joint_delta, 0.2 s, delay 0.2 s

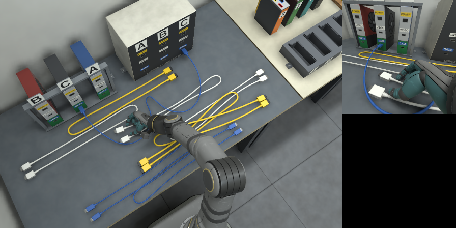R joints 56 24 42 121 77 25 -67, 511 6 12, 10 64 -77, 99 -15 0, 17, tips 13 19 104, 13 60 105, 5 37 62. Torso joints 443. Base. Camera 87 95 1127, 32 -20 -92, -54 -84 0

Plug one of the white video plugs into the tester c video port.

R503497502505504501496503t499499500i500498500m500500500
